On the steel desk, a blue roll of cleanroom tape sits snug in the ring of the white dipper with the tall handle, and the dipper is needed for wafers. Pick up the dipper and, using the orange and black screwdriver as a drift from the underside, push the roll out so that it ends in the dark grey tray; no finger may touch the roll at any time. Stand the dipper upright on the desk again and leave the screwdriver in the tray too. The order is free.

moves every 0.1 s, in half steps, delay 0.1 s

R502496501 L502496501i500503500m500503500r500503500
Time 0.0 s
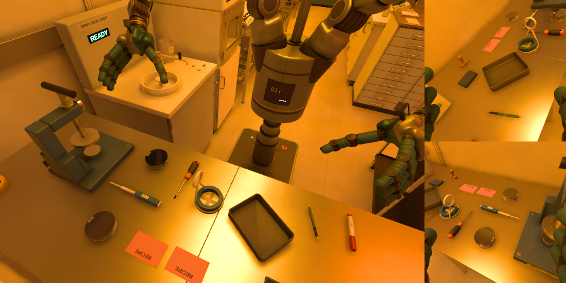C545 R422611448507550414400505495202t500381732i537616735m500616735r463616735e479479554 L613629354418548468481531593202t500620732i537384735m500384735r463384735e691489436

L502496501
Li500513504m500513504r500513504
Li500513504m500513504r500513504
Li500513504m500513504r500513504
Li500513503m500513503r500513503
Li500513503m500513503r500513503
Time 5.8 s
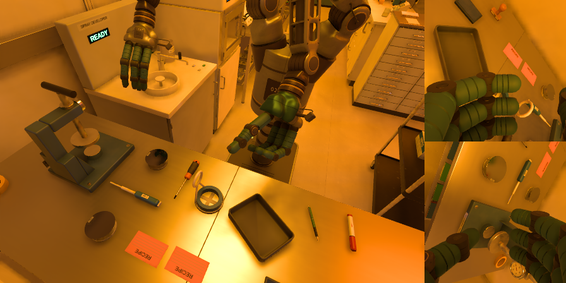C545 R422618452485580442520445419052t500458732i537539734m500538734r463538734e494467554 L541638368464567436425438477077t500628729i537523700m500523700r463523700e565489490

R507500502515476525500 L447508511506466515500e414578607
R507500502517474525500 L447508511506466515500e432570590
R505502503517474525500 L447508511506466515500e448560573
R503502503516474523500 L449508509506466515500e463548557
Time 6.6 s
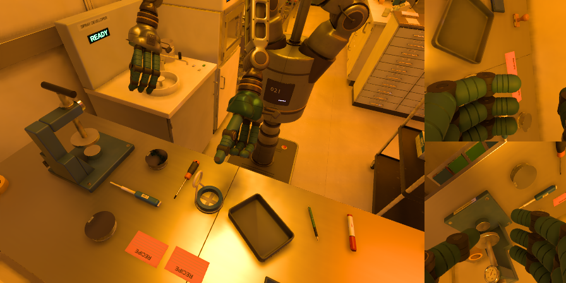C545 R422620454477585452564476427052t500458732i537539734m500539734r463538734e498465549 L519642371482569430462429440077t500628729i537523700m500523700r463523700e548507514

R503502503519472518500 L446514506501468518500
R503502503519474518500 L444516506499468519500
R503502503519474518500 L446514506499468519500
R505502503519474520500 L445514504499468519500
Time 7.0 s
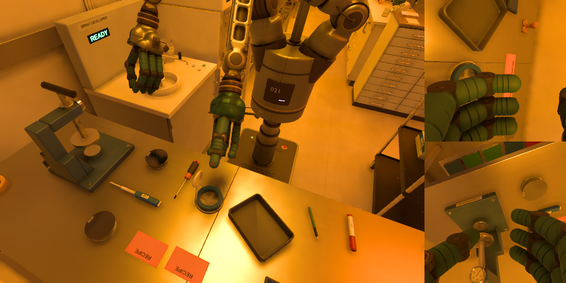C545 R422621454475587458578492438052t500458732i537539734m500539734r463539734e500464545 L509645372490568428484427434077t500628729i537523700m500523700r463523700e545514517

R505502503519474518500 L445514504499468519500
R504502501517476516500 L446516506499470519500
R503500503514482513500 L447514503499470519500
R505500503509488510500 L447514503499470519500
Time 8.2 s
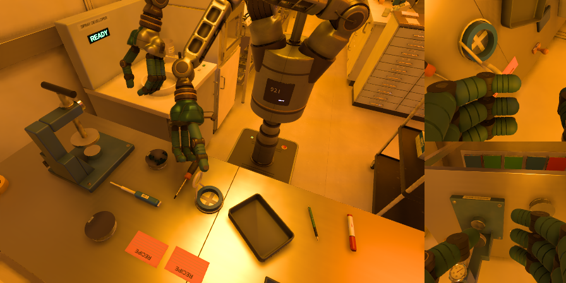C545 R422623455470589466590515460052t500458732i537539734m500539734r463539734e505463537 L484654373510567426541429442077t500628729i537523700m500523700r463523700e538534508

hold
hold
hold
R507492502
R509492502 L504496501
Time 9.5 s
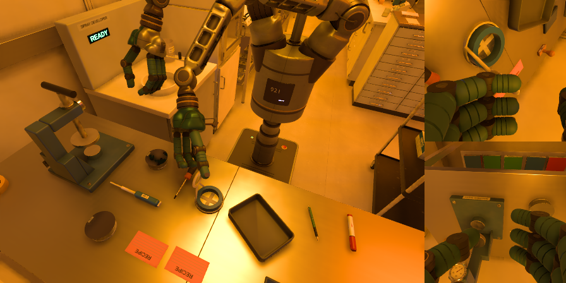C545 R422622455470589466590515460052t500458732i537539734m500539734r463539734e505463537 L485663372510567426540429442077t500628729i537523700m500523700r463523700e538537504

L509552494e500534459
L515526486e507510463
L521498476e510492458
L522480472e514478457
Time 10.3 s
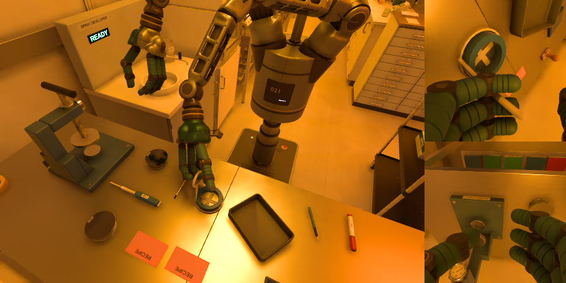C545 R422622455470589466590515459052t500458732i537539734m500539734r463539734e505462537 L489670365509567426540430441077t500628729i537523700m500523700r463523700e540538492

hold
hold
Lt500503497
Lt500487506
Lt500479509m500501501
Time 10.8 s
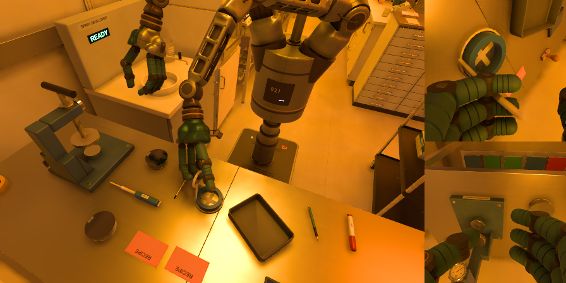C545 R422622455470589466590515460052t500458732i537539734m500539734r463539734e505462537 L489670365509567426540430441078t500628728i537523700m500523699r463523700e540538491

Lt500477509
Lt500476508
Lt500476507
Lt500476505m500500499
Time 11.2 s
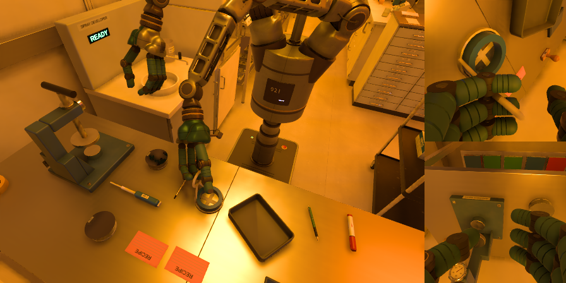C545 R422622455470589466590515460052t500458732i537539734m500539734r463539734e505462537 L489670365509567426540430441054t500606738i537523700m500523700r463523700e540538492

Lt500475504
Lt500475503
Lt500475502m500499500
Lt500475500
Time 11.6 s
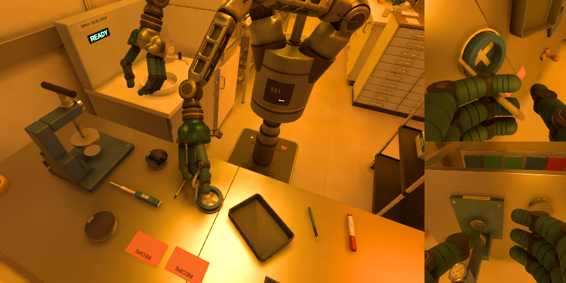C545 R422622455470589466590515460052t500458732i537539734m500539734r463539734e505462537 L489670365509567426540430441021t500573744i537523700m500523699r463523700e540538491

Lt500475499
Lt500476498
Lt500476497
Lt500476495
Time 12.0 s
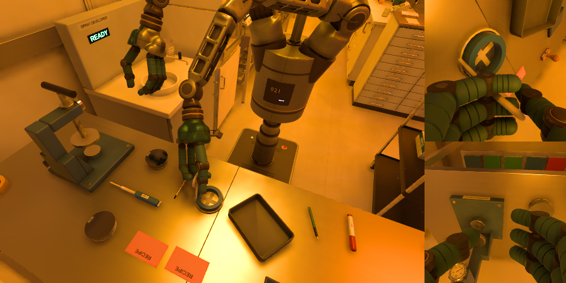C545 R422622455470589466590515460052t500458732i537539734m500539734r463539734e505462537 L489670365509567426540430441000t500544743i537523700m500522700r463523700e540538492

Lt500477494
Lt500479494r500500499
L504486501t500480494
L504468499t500480494
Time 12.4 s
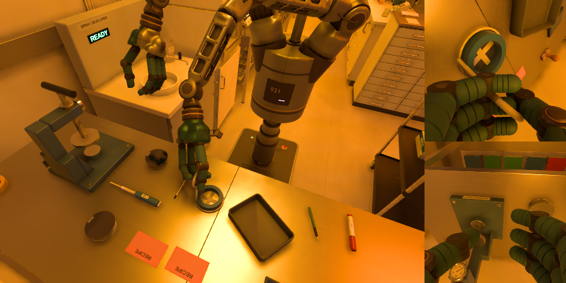C545 R422622455470589466590515460052t500458732i537539734m500539734r463539734e505462537 L489670365509567426540430441000t500533741i537523700m500518701r463523699e540538491

R513496493 L504448499t500480493r500501499
R528496479501500498500 L505438497m500506498r500501500
R552500460503500495500 L507434496502500501500t500481493m500506499r500500501
R570502441505500495500 L511434493503500503500t500481493i500500499m500506500
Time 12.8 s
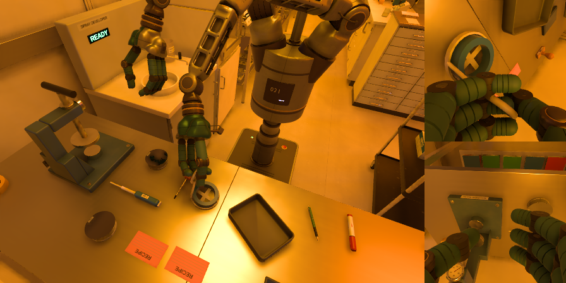C545 R424623453471589466590514460052t500458732i537539734m500539734r463539734e506462536 L490662365509567426540430441000t500529739i537523700m500515702r463523699e541532492

R581508430507500494500e538506416 L516440490505500511500t500481493
R586514424508500492500 L523452486511500518500t500480492m500506500
R587522426508500492500 L532462479515500525500
R585530427508500492500 L535466477516502531500t500480492m500506500
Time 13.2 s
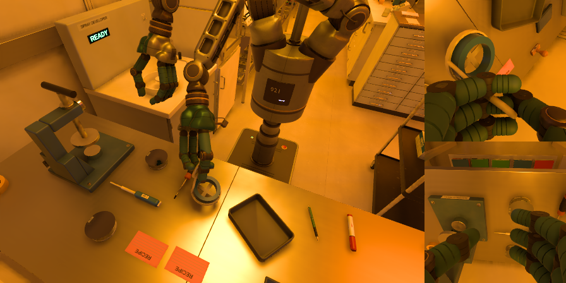C545 R441626438476592470591510460052t500458732i537539734m500539734r463539734e515463519 L493651362502571430546437438000t500528738i537523699m500515702r463523699e549515488

R583536429506500492500 L539468476519502532500t500479492
R580544432504500493500 L539466476519502532500
R578550435504498493500 L539466476519502532500
R577556437504498491500 L539468476519502532500t500479492i500500501m500507498
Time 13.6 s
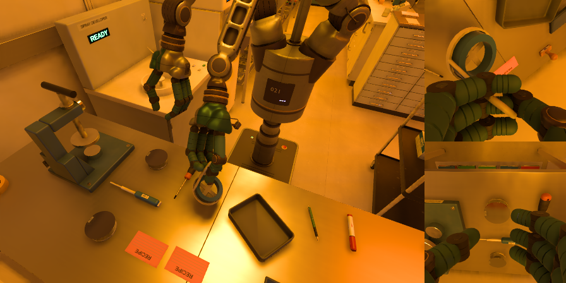C545 R456633426481595475591508460052t500458732i537539734m500539734r463539734e520467506 L498646358486576437556454431000t500528737i537523699m500514702r463523699e558503481

R573560440504498491500e511548421 L539468474521502532500
R572564441502500493500e511552421 L539470474521502532500i500500502m500506498
R570568441502500493500e508556426 L548470469519502534500t500479492i500501501m500506499
R568570443502498493500e503560429 L558474467517500535500i500501500
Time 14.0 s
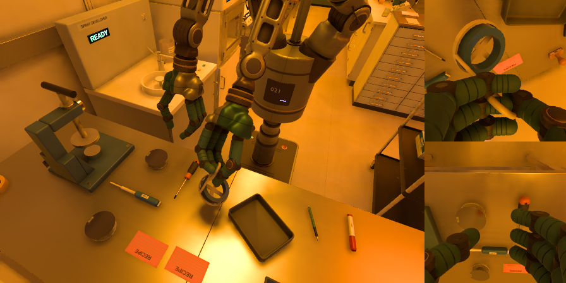C545 R471646413486597479592505460052t500458732i537539734m500539734r463539734e525476490 L505641353468578446564476427000t500527737i537523700m500514702r463523700e576492466

R557574448500498494500e497566433 L567478462515496535500t500479492i500501499m500506500
R541580457499498496500 L572482459513494536500i500501497
R520576472499500496500 L578486457513492536500i500500498
R506560484 L580486457513492536500i500499498
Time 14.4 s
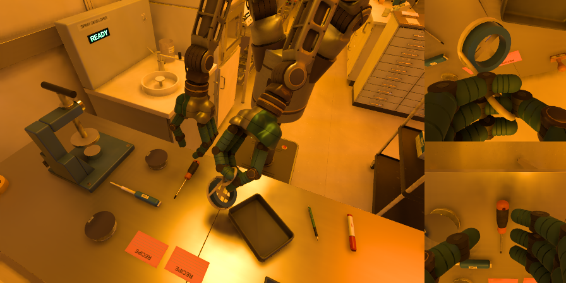C545 R482663402489598483592503460052t500458732i537539734m500539734r463539734e527488475 L516636346451573452569498427000t500526737i537523699m500513702r463523700e597487449

R498534492 L580488459514492538500i500498500
R498514500 L581494461512492538500i500497501r500500499
L581500461509492537500i500497503
L579506463509494537500i500498504
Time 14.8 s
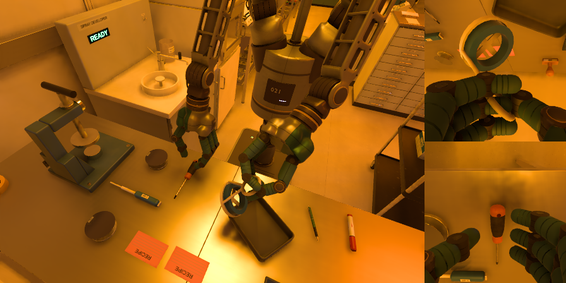C545 R483672399491598482592502460052t500458732i537539734m500539734r463539734e524495471 L533635336436561453571524434000t500526737i537522698m500513702r463523699e625490431

L577508464509494537500i500500503r500500499
L574510465507494535500i500501502
R500496500 L561508470506494532500i500503500r500501500
R500496502 L546506478504496524500i500503498
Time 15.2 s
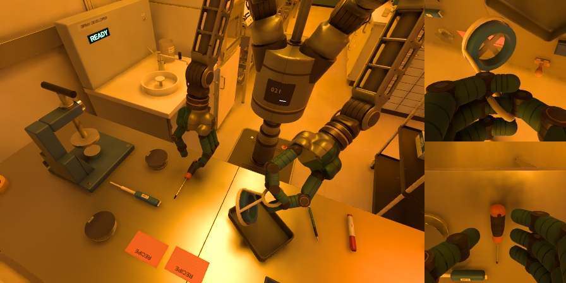C545 R483672399491598482592501461052t500458732i537539734m500539734r463539734e524495471 L547636329427549452568541439000t500526737i537522701m500513702r463522699e639497422

L528502489502498516500
hold
hold
Lt500479491i500499498
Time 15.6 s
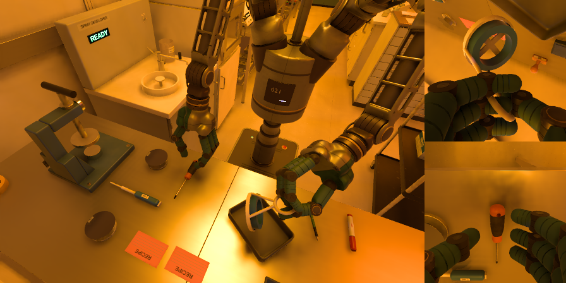C545 R483672399491598482592501461052t500458732i537539734m500539734r463539734e523495471 L553637326423541452564551442000t500526737i537524700m500513702r463523699e646504418

L499496502i500497499r500499501
hold
Lt500478491i500497500
R499496502 L499496502i500499501
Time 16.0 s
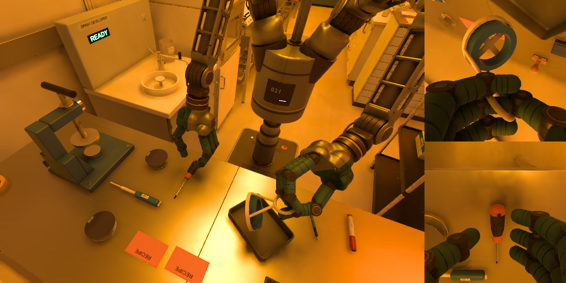C545 R483672399491598482592501461052t500458732i537539734m500539734r463539734e523495471 L553637326423541451564550442000t500526736i537522698m500513702r463523699e646504418

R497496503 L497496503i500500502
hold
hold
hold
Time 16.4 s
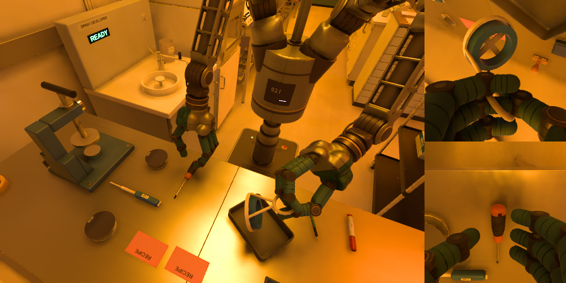C545 R483672399491598482592501461052t500458732i537539734m500539734r463539734e523495472 L552637326423541452564550442000t500526736i537521700m500513702r463522699e646504418

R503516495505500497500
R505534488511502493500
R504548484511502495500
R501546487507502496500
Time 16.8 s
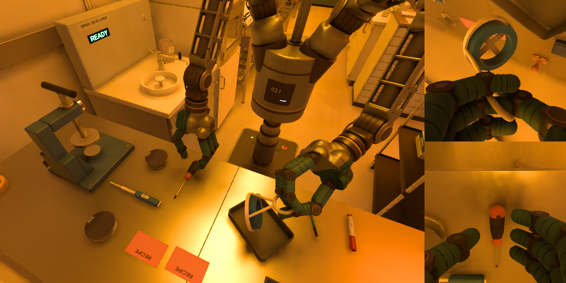C545 R483675398493599485592501460052t500458732i537539734m500539734r463539734e523499469 L553637326423541451564550442000t500526736i537521700m500512702r463522699e646504418

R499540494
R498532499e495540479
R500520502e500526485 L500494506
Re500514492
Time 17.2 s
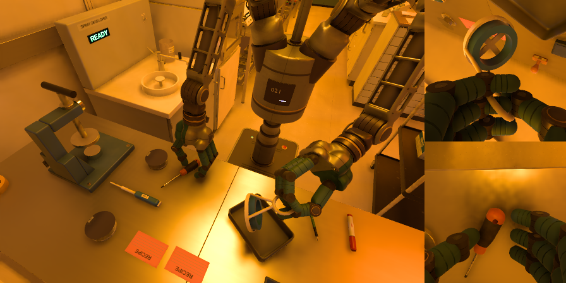C545 R483685396495599490591500459052t500458732i537539734m500539734r463539734e522508463 L553637326423541451564550442000t500526736i537521700m500512703r463522699e646504418

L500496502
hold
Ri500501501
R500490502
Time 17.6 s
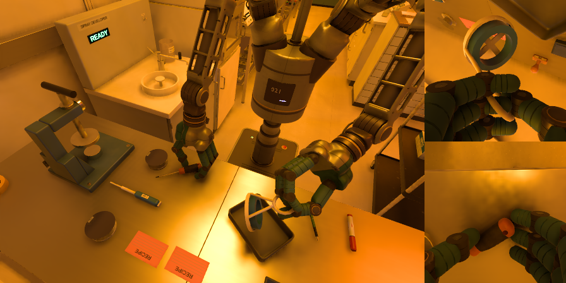C545 R483686396495599489591500459052t500458732i537538734m500539734r463539734e522508463 L553637326423541451564550442000t500526736i537521700m500512703r463522699e646504418

R501476504
R503456505
R504442509t500501500
R504442509i500499500
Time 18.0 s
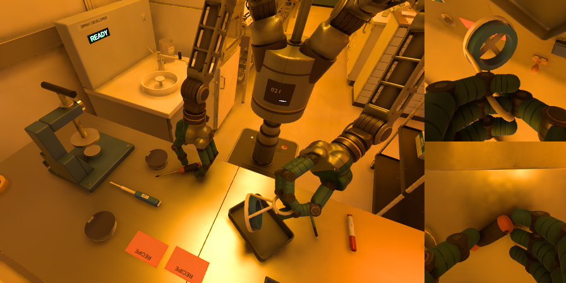C545 R483682397495599489591500459052t500458732i537539735m500539734r463539734e523505464 L552638326423541452564550442000t500526736i537521700m500512703r463522699e646504418

R502452508
R501470504
R499486502
hold
